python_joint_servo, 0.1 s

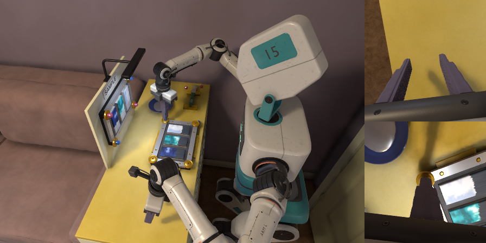R joints 119 30 -113 85 -65 86 -13, 509 -170 61, 0 0 -100, -88 47 0, 0. L joints 127 71 -107 117 -81 91 -134, 429 334 82, 24 1 -97, 4 -100 0, 56. Torso joints 219. Base. Camera 242 694 884, 15 -71 -69, -98 -20 0
right.servo_j([2.080, 0.529, -1.964, 1.475, -1.128, 1.504, -0.235])
right.gripper.move(0.000)
left.servo_j([2.223, 1.240, -1.874, 2.035, -1.422, 1.597, -2.331])
left.gripper.move(0.056)
torso.move(0.219)
base.move(0.000, 0.000, 0.000)

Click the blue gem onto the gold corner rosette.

right.servo_j([2.082, 0.529, -1.960, 1.474, -1.127, 1.506, -0.234])
